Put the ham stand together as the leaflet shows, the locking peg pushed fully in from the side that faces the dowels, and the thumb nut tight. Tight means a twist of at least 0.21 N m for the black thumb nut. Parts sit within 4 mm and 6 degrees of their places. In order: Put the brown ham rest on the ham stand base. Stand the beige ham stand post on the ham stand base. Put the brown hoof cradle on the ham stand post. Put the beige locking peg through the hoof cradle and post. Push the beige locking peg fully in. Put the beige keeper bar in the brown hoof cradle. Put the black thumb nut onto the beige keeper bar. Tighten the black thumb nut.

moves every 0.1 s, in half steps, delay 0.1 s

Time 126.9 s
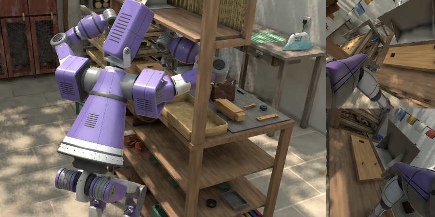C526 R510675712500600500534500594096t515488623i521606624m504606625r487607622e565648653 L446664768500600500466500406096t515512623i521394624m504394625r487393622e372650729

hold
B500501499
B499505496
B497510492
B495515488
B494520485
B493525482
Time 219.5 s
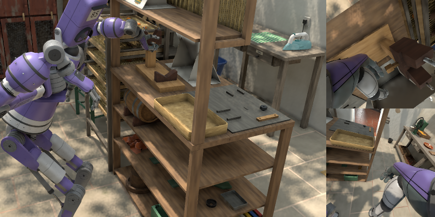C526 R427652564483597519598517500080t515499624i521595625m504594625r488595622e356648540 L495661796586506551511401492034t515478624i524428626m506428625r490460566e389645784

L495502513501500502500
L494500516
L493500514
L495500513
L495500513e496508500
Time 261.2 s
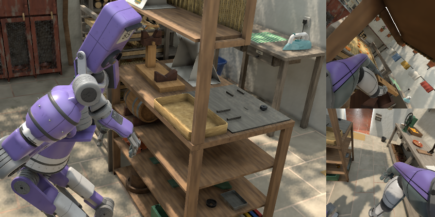C526 R468652490483597519598517501080t515499624i521595625m504594625r488595622e396648464 L475641815591509541541503409010t516470624i515435626m507456567r490458560e434618703

L516498506
hold
L500498500
hold
L500500500
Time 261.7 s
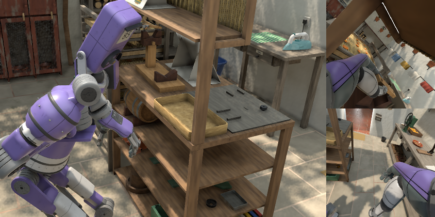C526 R468652490483597519598517501080t515499624i521595625m504594625r488595622e396648464 L478641816591509541541504409010t516470624i515435626m507456567r490458560e436620704

L499502498
L499504498499500503500
L499504498498500505500
L500506500497500508500
L500508500497500508500
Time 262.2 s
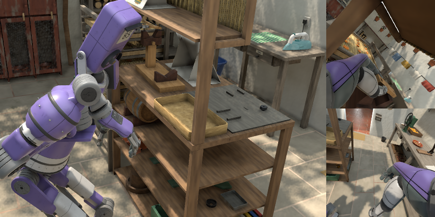C526 R468652490483597519598517501080t515499624i521595625m504594625r488595622e396648464 L478642816590512541541504409010t516470624i515435626m507456567r490458560e436619703

L500510500498500505500
L498508501497500504500
hold
L500500500
hold
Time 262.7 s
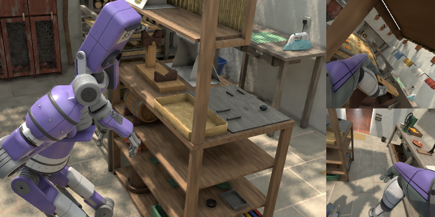C526 R468652490483597519598517501080t515499624i521595625m504594625r488595622e396648464 L477644816590516541541503409010t516470624i515435626m507456567r490458560e436619703

hold
L500506500500500504500
L500510500497500508500
L500512500496500511500
L502512499496500511500
L500510500495500509500
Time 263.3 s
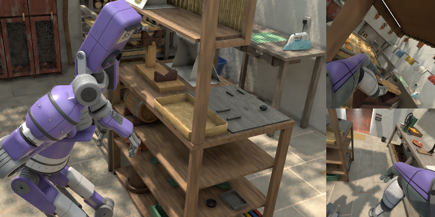C526 R468652490483597519598517501080t515499624i521595625m504594625r488595622e396648464 L477646816589522541541504409010t516470624i515435626m507456567r490458560e437619703

L500508500496500506500t500497499i501504499
Lt500499500i500501500
Lt500501500i500499500
Lt500501500i500499500
L500498500t500502500i500498500
Lt500503500i500497500
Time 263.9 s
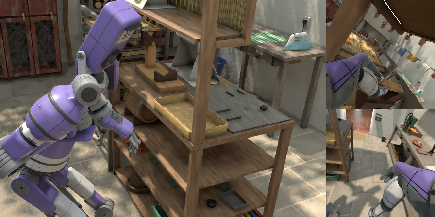C526 R468652490483597519598517501080t515499624i521595625m504594625r488595622e396648464 L477648816588526540541504409011t516471624i515433626m507456567r490458560e438619703

Lt500506500i500495500m500500501r500500501
Lm500500502r500501503
Lt499504500r500501504
Lm499500505r500501504
Li500501500r500501503
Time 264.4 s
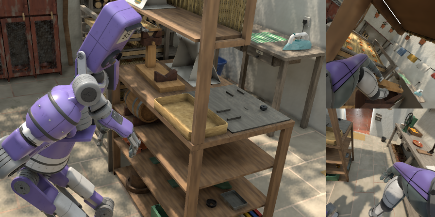C526 R468652490483597519598517501080t515499624i521595625m504594625r488595622e396648464 L477647816588526540541504409020t516477624i515428626m507456569r490459563e438619703

Lm500501503
Lm500500502
hold
hold
L486500493
L472498487
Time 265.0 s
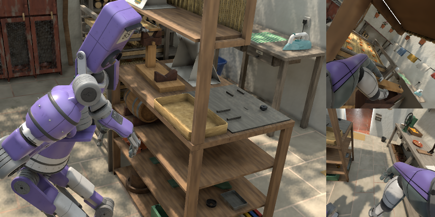C526 R468652490483597519598517501080t515499624i521595625m504594625r488595622e396648464 L477647816588526540541504409020t515478624i515429626m506456574r490460566e438619703

L452492478e474468486
L437492470502502499500t500502500i500498500
L443496463506516495500t500507500i500493500
L460506457511530490500t500508500i500492500
L485522439517540483500t500506500
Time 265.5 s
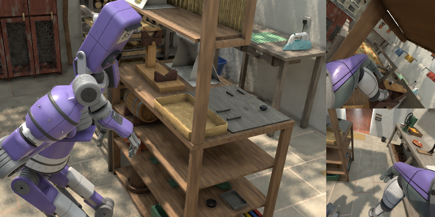C526 R468652490483597519598517501080t515499624i521595625m504594625r488595622e396648464 L464646807591522534534506406026t515482625i515424626m506456574r490460566e430612700

L508536421521544479500i500498499
L534540416522538476500
L556542417519530475500
L571538421517522479500
L578534426514516482500
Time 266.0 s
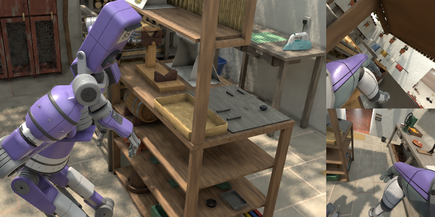C526 R468652490483597519598517501080t515499624i521595625m504594625r488595622e396648464 L471654786600500506506520402032t515486624i515421625m506456574r490460566e422617702

L583530428513512485500
L587528431512508488500
L588524433511504490500e504522509
L590520434510502493500
L591518435508500494500
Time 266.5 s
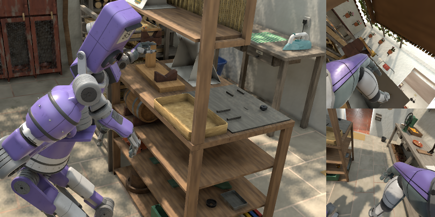C526 R468652490483597519598517501080t515499624i521595625m504594625r488595622e396648464 L494661767599488499503531405032t515486624i515421625m506456574r490460566e423622704

L589516436507500497500
L585512441506498499500
L574508450506496499500
L546504470504498500500
L514502491
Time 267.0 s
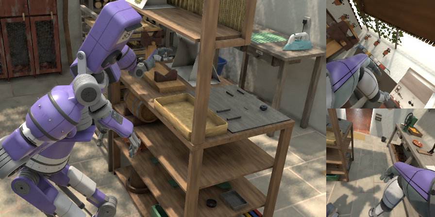C526 R468652490483597519598517501080t515499624i521595625m504594625r488595622e396648464 L516664752599486501506537407032t515486624i515421625m506456574r490460566e428629707

hold
hold
L500500500
B501503495
B502508488
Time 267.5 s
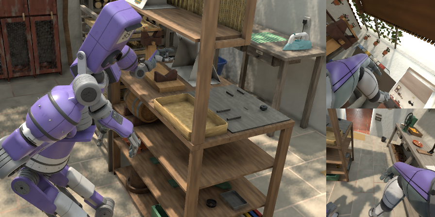C526 R468652490483597519598517501080t515499624i521595625m504594625r488595622e396648464 L517664751599487500505537407032t515486624i515421625m506456574r490460566e428630707

B502513479
B503518471
B505524463
B506528457
B507530453
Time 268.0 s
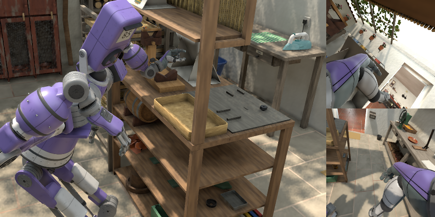C526 R460652494485597521598517491080t515499624i521595625m504594625r488595622e388648474 L536664749599486490496537407032t515486624i515421625m506456574r490460566e441629713

B508533447
B508535445
B509536443
B509536444
B508535445
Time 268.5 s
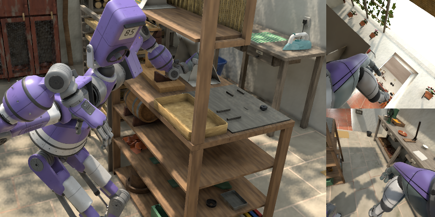C526 R447652504489597523594517471080t515499624i521595625m504594625r488595622e372648498 L573664739594486470477537410032t515486624i515421625m506456574r490460566e471629722

B507532448
B507530451
B506527457
B505524463
B504519470
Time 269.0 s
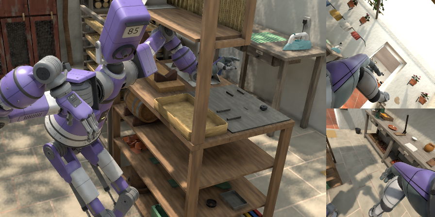C526 R437652515494597525587517455080t515499624i521595625m504594625r488595622e362648524 L604664722587486453461537416032t515486624i515421625m506456574r490460566e502630725

B503514478
B502508486
hold
hold
hold
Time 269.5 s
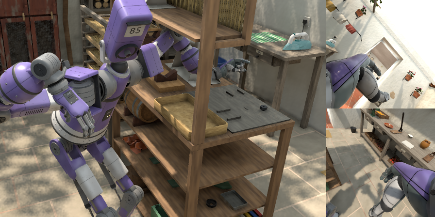C526 R434652519495597525585517450080t515499624i521595625m504594625r488595622e360648534 L613664716585487448456537418032t515486624i515421625m506456574r490460566e514629724

hold
hold
hold
hold
L514522496502512508500
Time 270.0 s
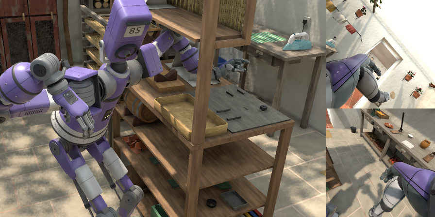C526 R434652519495597525585517450080t515499624i521595625m504594625r488595622e360648534 L613664716585487448456537418032t515486624i515421625m506456574r490460566e513629724

L532546492505526515500
L542564487507536521500
L547574483510542526500
L546582476517542532500
L545582473522536534500
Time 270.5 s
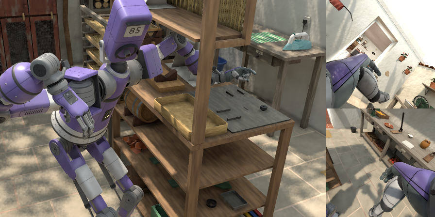C526 R434652519495597525585517450080t515499624i521595625m504594625r488595622e360648534 L621679712567504426429532437032t515486624i515421625m506456574r490460566e519638723

L543578465527528534500
L539570460530520530500
L531558461529512524500
L521542468524506518500
L511520482513504509500
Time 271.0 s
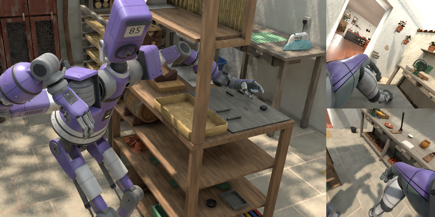C526 R434652519495597525585517450080t515499624i521595625m504594625r488595622e360648534 L630699702545537419411522461032t515486624i515421625m506456574r490460566e525651720

L504506494
hold
L500500500
L501502497501498502500t500496500i500502500
L508510485501496502500i500503500
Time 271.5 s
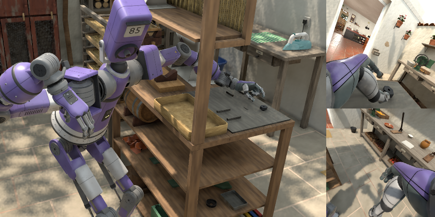C526 R434652519495597525585517450080t515499624i521595625m504594625r488595622e360648534 L631701700543542420410521462032t515486624i515421625m506456574r490460566e526653720

L516522473503496501500t501486498i501513499m500500498r500500498
L522534461t500499500i500501500m500500501r500500501
L524538456t501489498i501511498m500500499r500500499
L520528467t499505501i499496501m500500501r500500501
L511514482
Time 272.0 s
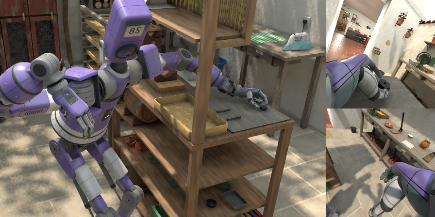C526 R434652519495597525585517450080t515499624i521595625m504594625r488595622e360648534 L636709691544543421410520461017t516475624i516430624m506456574r490460565e528660718

L503508492t499507501i499494501
Lt500503500
Li500499500
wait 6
L502502499t500497500i500503500
L505502496500502500500t501491499i501509499m500500498r500500499
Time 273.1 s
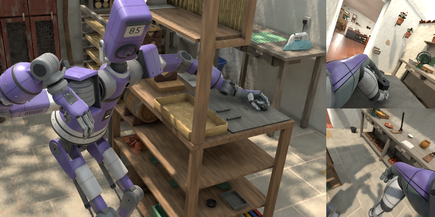C526 R434652519495597525585517450080t515499624i521595625m504594625r488595622e360648534 L637710690544543421410521461027t515482624i515424626m506456574r490460566e529663716

Lt500495500i500505500m500500501r500500501
Lt500496500i500505500m500500501
Lt500497499i500504499m500500501r500500501
Lt501487497i502514496m500500497r500500497
Lt502478494i503522493
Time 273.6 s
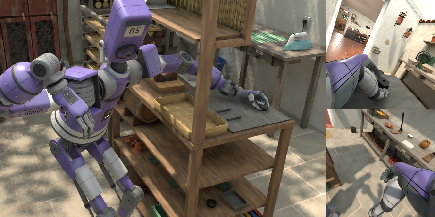C526 R434652519495597525585517450080t515499624i521595625m504594625r488595622e360648534 L637710689544543421410521461018t515476624i515430625m506457574r490460566e529663716

L502498499t502477493i503522493m500500497r500500497
L500492500t502475493i503523493m500500497r500500497
L500484500m500500497r500500497
L500468500m500500497r500500497
L500458500t503477493m500500497r500500497
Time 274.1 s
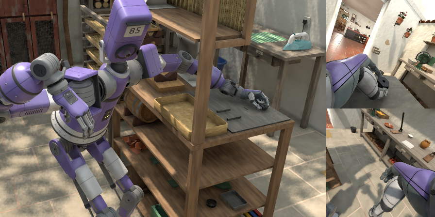C526 R434652519495597525585517450080t515499624i521595625m504594625r488595622e360648534 L638709689544543421410521461015t515474624i517432625m506456569r490460561e529662716

L500468500t503479494i501520494m500500497
Lt504482495i501518495m500500497r500499497
L500500500t504483495i501516495m500500497
Lt503485496i501515496m500499498
L501496502497500499500t502488497i501512497m500499498r500499499
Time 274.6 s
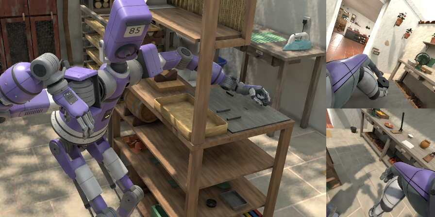C526 R434652519495597525585517450080t515499624i521595625m504594625r488595622e360648534 L638703689544543421410521461015t516474624i516432625m506456565r490459557e528658718

L507472510485498500500m500499499r500498499
L514444520470494501500
L519424526458492500500t501487497
L521416530451492499500
L526410532443492496500t501486496i501514496
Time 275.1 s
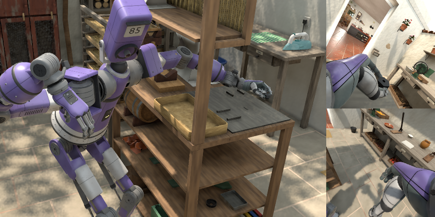C526 R434652519495597525585517450080t515499624i521595625m504594625r488595622e360648534 L640692693547527416412512455017t516475624i516432625m506455563r490457556e528657718

L528410531438492496500
L529412533431490494500
L527416534430490491500t502484496i503515496
L526420537425490486500t502481495i503518495
L522428538425488482500t502479494i503519494
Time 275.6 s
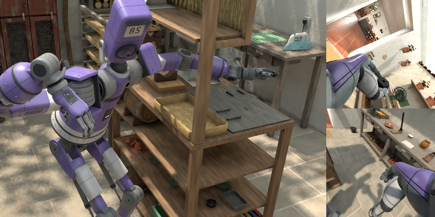C526 R434652519495597525585517450080t515499624i521595625m504594625r488595622e360648534 L647666702553474419415487448017t516475624i515432625m506455563r490457556e531660715

L516430543425486476500t502478494i503521494
L509432547428484474500i503520494
L500434553431482470500
L492432559435478469500t501481495i502518495e519518474
L483436563439476469500t501484496i502516496
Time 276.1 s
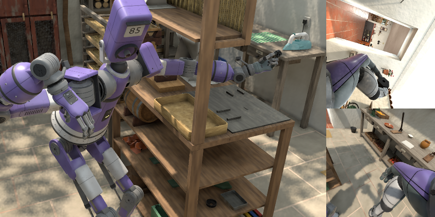C526 R434652519495597525585517450080t515499624i521595625m504594625r488595622e360648534 L650644716547420463417472452016t516474624i515432625m506455563r490457556e535668708

L478438567437476470500t501486496i502514496
L477446568435478473500t501488497i502512497
L475452569430484473500t501489498i501511498
L471458566428494469500
L470462563427504466500t501487497i501512497
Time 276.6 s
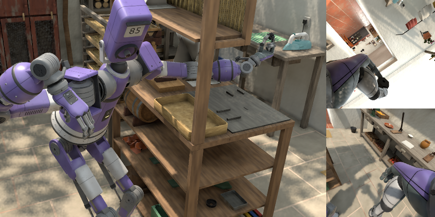C526 R434652519495597525585517450080t515499624i521595625m504594625r488595622e360648534 L644628736525406525417466455017t515475624i515432625m506455563r490457556e540670702

L466468560430512460500t501490498i502510497
L459472563433514452500t501492498i502508498
L453476564441514448500t500494499i501506499m500500501r500500501
L447478567443514445500t501492498i501508498
L442482569450510444500t501487497i501513497
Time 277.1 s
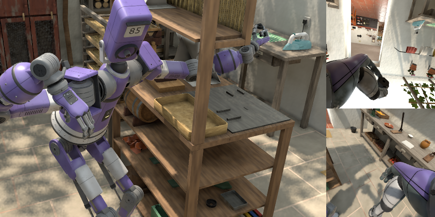C526 R434652519495597525585517450080t515499624i521595625m504594625r488595622e360648534 L632621756497436577403483482017t515475624i515431625m506455563r490457556e541668701

L434484572452508441500t501486497
L432488571457506441500t501484496i502515496m500500499
L432490567461504445500t501485496r500500499
L455494541478502466500t501487497i502513497
L485498511493500490500t501488497i502512497
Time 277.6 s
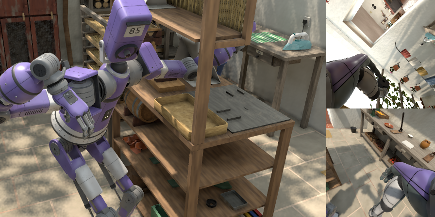C526 R434652519495597525585517450080t515499624i521595625m504594625r488595622e360648534 L614619775481480596405530488016t515475624i515432625m506455563r490457557e537668707

hold
L502500499
L494500505498500496500
L465498529486500475500t501487497
L435496555474500453500i502513497
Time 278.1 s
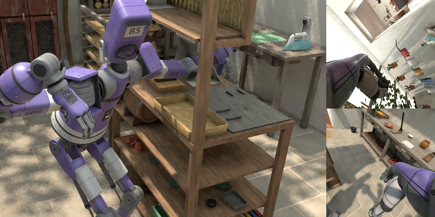C526 R434652519495597525585517450080t515499624i521595625m504594625r488595622e360648534 L612619777480485597407535487017t515475624i515432625m506455563r490457556e536669707

L418496565471498443500
L411498566473496442500
L406502564475494441500
L404502560477492440500
L404504555480492443500
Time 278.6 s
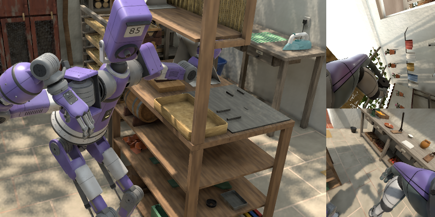C526 R434652519495597525585517450080t515499624i521595625m504594625r488595622e360648534 L590620794480519596435571472016t515475624i516432625m506455563r490457556e534673707

L399504554482490442500
L397506550484488441500
L396508546486488442500
L392510543489486443500
L392510537492486444500
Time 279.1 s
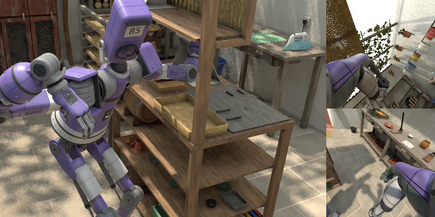C526 R434652519495597525585517450080t515499624i521595625m504594625r488595622e360648534 L563623807490543590483588456016t515475624i516432625m506455563r490457556e535674706

L390510534492484444500
L390512529494484445500
L386512525497482446500
L388514521498482448500
L390516516500480447500
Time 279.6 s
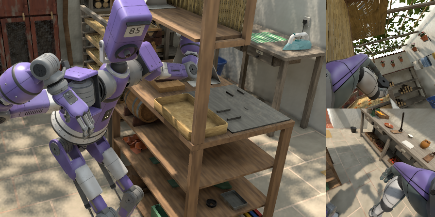C526 R434652519495597525585517450080t515499624i521595625m504594625r488595622e360648534 L534626816503550587534581452016t515475624i516432625m506455563r490457556e536672706

L388518510502480448500
L388518506503480450500
L388520501503478450500
L390522496504478452500
L390524492506476451500t503488497i501512497
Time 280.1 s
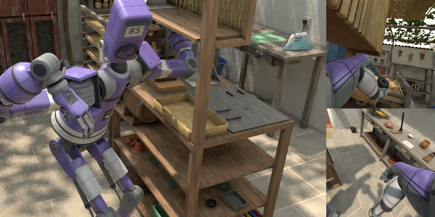C526 R434652519495597525585517450080t515499624i521595625m504594625r488595622e360648534 L504631818511544589576554464016t515475624i516432625m506455563r490457556e536667708

L402524488508478456500
L419522487507480464500
L430518486505484469500
L437516487504484471500t501487497i502513497
L461510492503490483500
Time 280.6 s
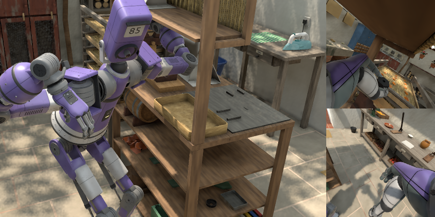C526 R434652519495597525585517450080t515499624i521595625m504594625r488595622e360648534 L479636815510534593596522482017t516475624i515432625m506455563r490457556e534663711

L488504497502496495500
hold
hold
L503500496496500500500
L505500491492500502500
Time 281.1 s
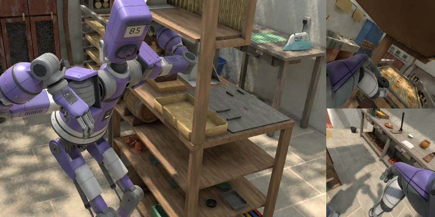C526 R434652519495597525585517450080t515499624i521595625m504594625r488595622e360648534 L474638814508532595598515487016t516475624i516432625m506455563r490457556e534661712

L504502494492500502500
L502504499492500502500
L501506502492500502500
L501506502493500503500
L501506502492502502500
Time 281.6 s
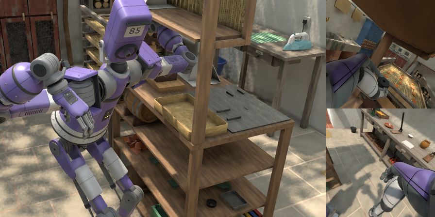C526 R434652519495597525585517450080t515499624i521595625m504594625r488595622e360648534 L475639813507539592598515486016t516475624i516432625m506455563r490457556e534661712

L501506502494502501500
L500504500496500500500
L500502500
hold
Lt500487497
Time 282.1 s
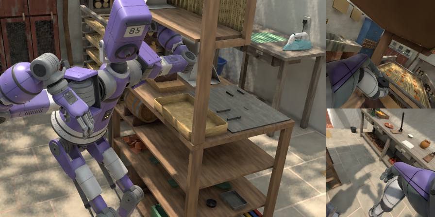C526 R434652519495597525585517450080t515499624i521595625m504594625r488595622e360648534 L475640813507543590598515485016t516475624i516432625m506455563r490457556e533661712

hold
L498504501500508500500
L496506502500512500500
L496506500500510500500
hold
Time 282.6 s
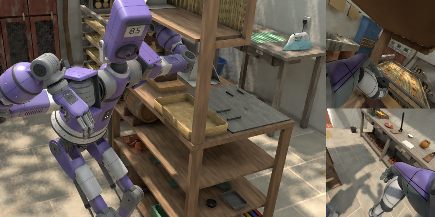C526 R434652519495597525585517450080t515499624i521595625m504594625r488595622e360648534 L475641814511543589597515480016t515475624i516432625m506455563r490457556e533660713

L498502501500512500500t501488498i501512497
L496504502500524500500
L493504503500538500500
L491504504500550500500t500490498i501510498
L492502506500556500500t499492498i501508498
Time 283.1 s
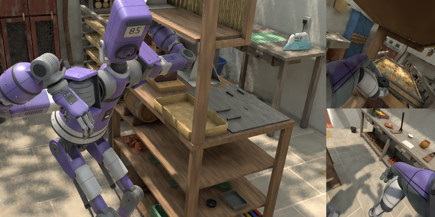C526 R434652519495597525585517450080t515499624i521595625m504594625r488595622e360648534 L474641814527543586592515463017t516475625i515432625m506455563r490457556e531658715

L493502508500556500500t498494499i500506499m500500501r500500501
L493502508500556500500t498495499i500505499m500500502
L494502507500558500500t499494499r500501502
L495504509500558500500m500500502
L495504509500556500500t499495499i501505499r500501502
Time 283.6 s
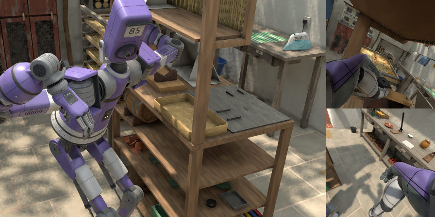C526 R434652519495597525585517450080t515499624i521595625m504594625r488595622e360648534 L474641814566543562562516423017t516476625i515432625m506455564r490457557e515648727

L495502509498550501500m500501502
L497502508497542499500t499496499i501504499m500500501
L499502503500526500500t500499500i500501500m500500499r500500499
L500502500t500501500i500499500
Li500499500
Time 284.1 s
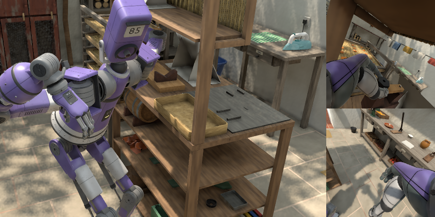C526 R434652519495597525585517450080t515499624i521595625m504594625r488595622e360648534 L473641815585543530526515405018t517476625i515431625m506456566r490458559e495640733

Lt500502500i500498500
Lt500503500i500498500
Lt500505500i500496500m500500502r500500501
Lt499503500m500501505r500501505
Li500498500m500500506r500501506
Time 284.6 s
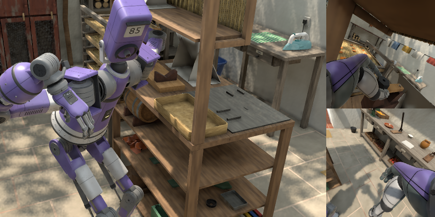C526 R434652519495597525585517450080t515499624i521595625m504594625r488595622e360648534 L474642815585543530526516405024t516480625i515427625m506456566r490458558e495640733

Lm500500506r500501506
L500498500500498500500t499502500i500498500m500500504
L501496497504484505500t499503500i500497500m500500503r500500502
L503494492507466510500i500497500
L508496488504440509500m500500501r500500501
